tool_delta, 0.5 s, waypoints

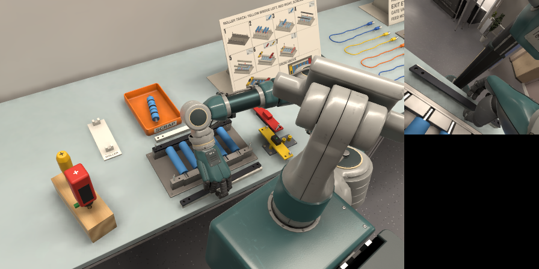R 86 839 547, 0 100 0, 52 0 -85, 30, tips 15 24 125, 24 69 125, 6 69 125, -10 41 66, -21 39 59. Base. Camera 865, 4 75 66, 100 -6 0

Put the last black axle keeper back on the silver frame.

R500501500500500500487t500507500i500494500m500494500r500500499l500500500 B500500500
